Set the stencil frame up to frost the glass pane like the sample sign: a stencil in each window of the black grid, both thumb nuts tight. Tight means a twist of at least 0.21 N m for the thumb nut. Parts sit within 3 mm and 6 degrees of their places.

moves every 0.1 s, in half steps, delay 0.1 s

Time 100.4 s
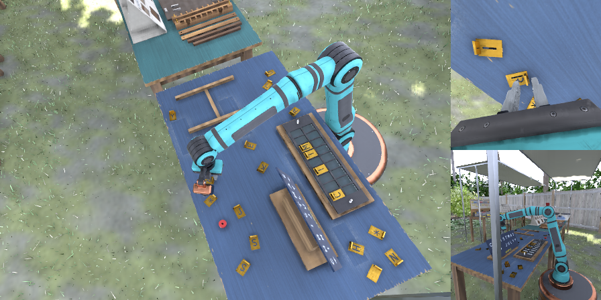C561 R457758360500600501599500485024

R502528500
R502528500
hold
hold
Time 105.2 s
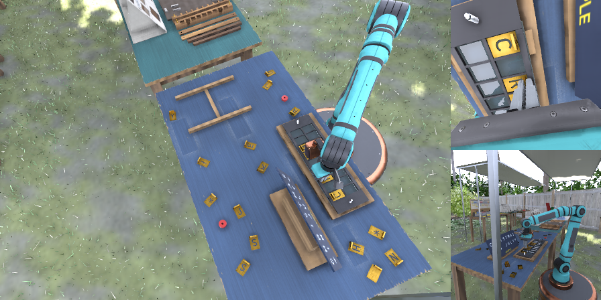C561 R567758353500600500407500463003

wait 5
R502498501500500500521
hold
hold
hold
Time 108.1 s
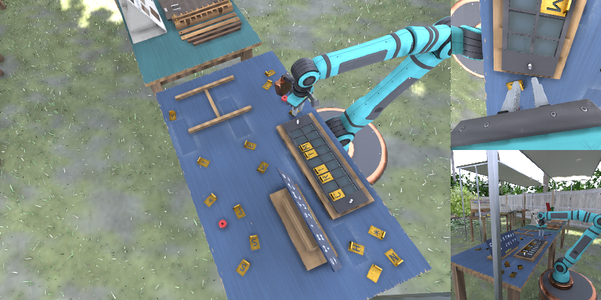C561 R551749431500600499428499431024

R492550534
R497532511
hold
hold
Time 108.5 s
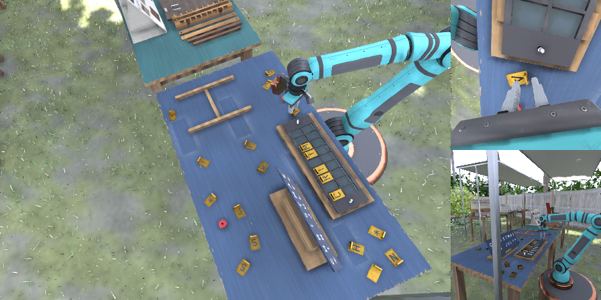C561 R549758440500600499430500428024

hold
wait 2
R499500501
R497500500
hold
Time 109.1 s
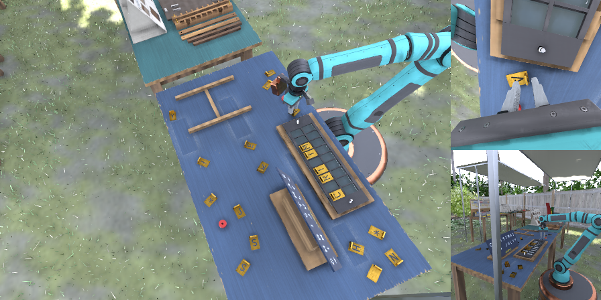C561 R549758440500600500430500428024

hold
hold
R501510501
R500522503
R500530503
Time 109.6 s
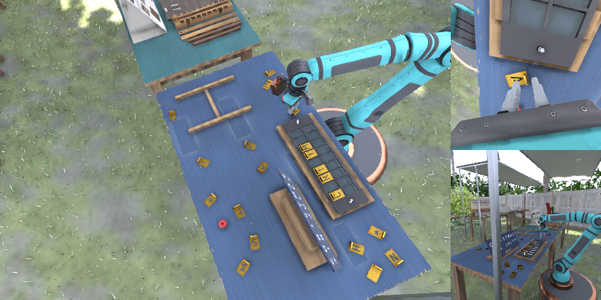C561 R549758440500600500430500428024

R499530501
hold
R501508501
hold
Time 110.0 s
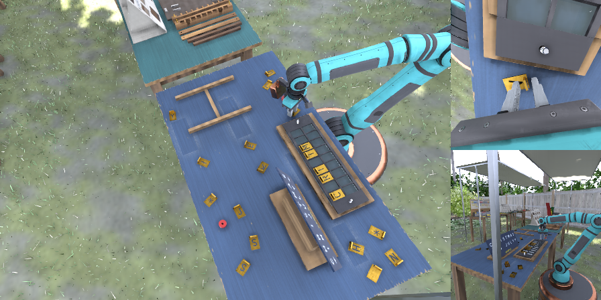C561 R549764440500600500430500428024

hold
hold
R499498501500500500476
hold
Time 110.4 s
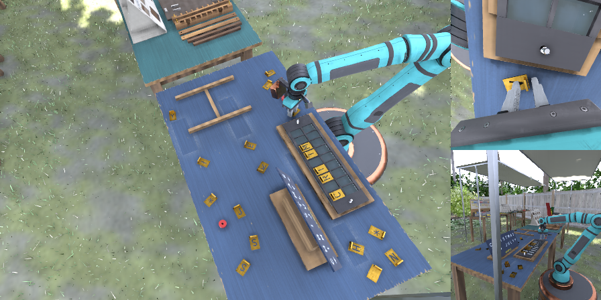C561 R549764440500600500430500428024

hold
hold
R500496500
R500480500
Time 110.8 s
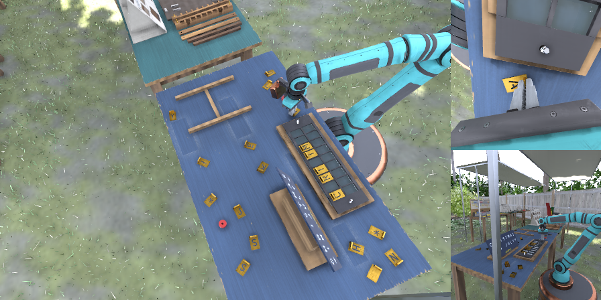C561 R549764440500600500430500428003

R501458499500502500500
R500422489500504500500
R500400472500508500500
R500416443500516500500
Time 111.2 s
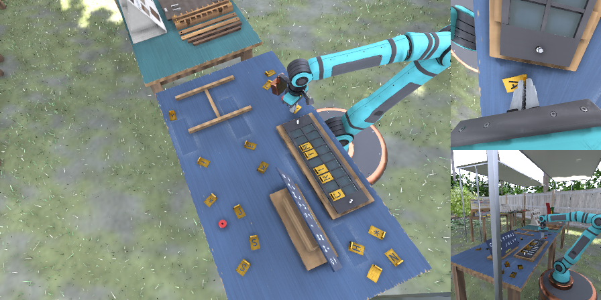C561 R549755439500600500429500429003

R502452418499524499500
R500480400499528499500
R500494392498532499500
R501500387498532499500
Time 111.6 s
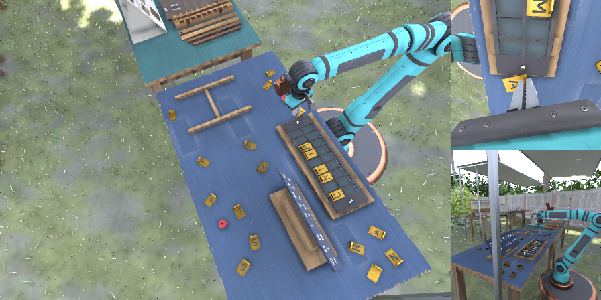C561 R549746424500600501419500441003

R501514386498532499500
R502532391497532501500
R501546411497526501500
R501550447496516498500
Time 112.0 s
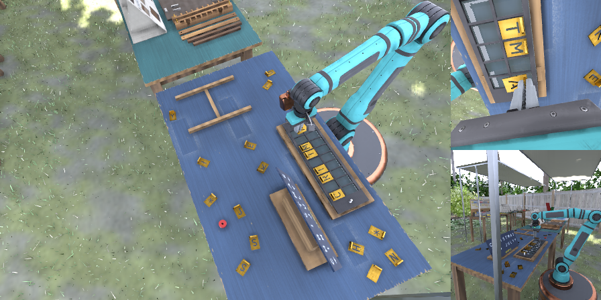C561 R549749403499600501409500459003

R501542478
R502524496498502499500
hold
hold
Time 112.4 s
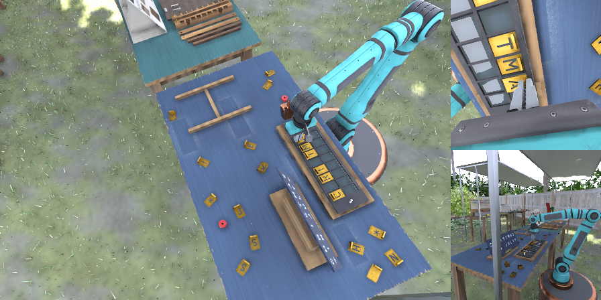C561 R549756399500600500407500463003

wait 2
R502500501
R502504501
R502506501
R500508500
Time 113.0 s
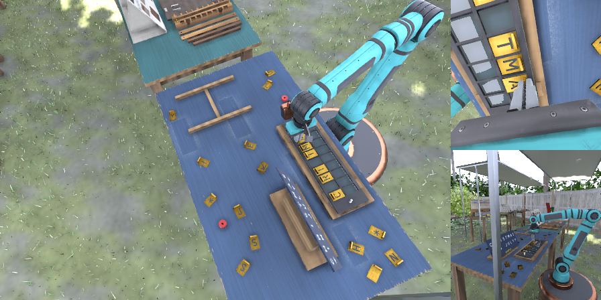C561 R549756399500600500407500463003

R500508500
R500508500
R502506501
hold
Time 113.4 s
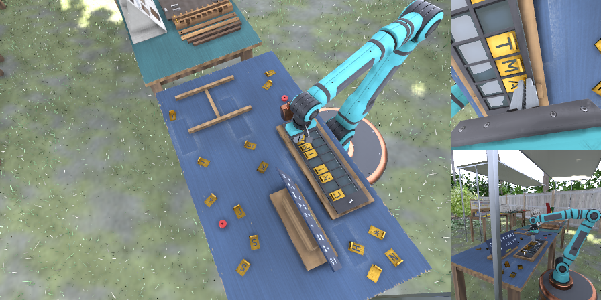C561 R549758399500600500407500463003

R502498501
hold
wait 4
R499498502500500500521
hold
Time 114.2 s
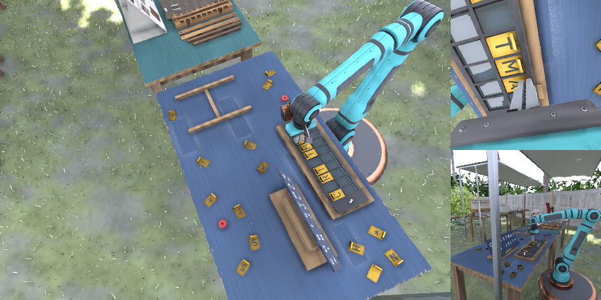C561 R549758399500600500407500463003

hold
hold
R502498501
R501484503
R501466509
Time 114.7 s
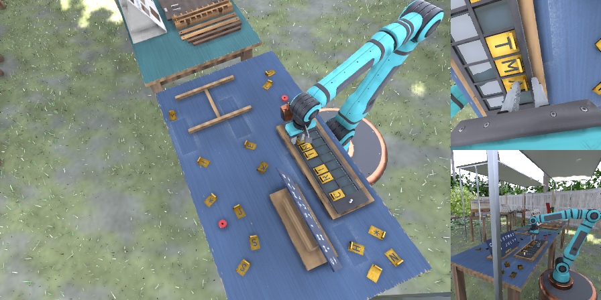C561 R549758399500600500407500463024

R493448540
R484440578500498500500
R476450607
R475468615500496500500
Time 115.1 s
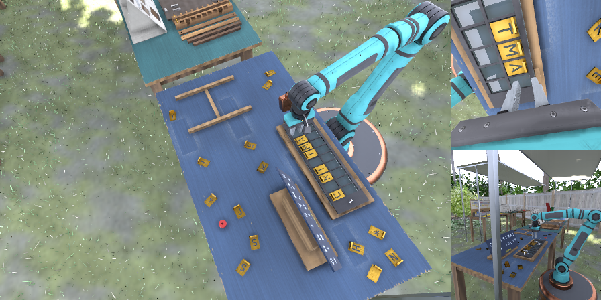C561 R547749408500600499407500462024

R474484615
R474488615502496501500
R475488615
R474488615504496502500
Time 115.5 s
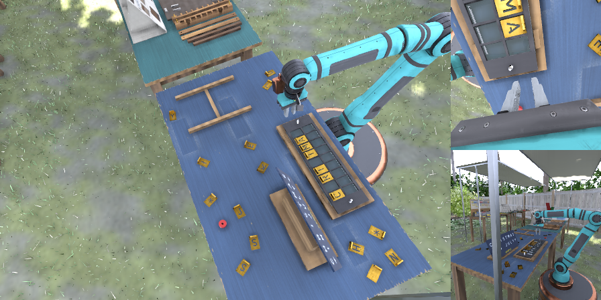C561 R542746428500600498408500460024

R474490615
R472494617
R472498621503498499500
R472502626503496499500
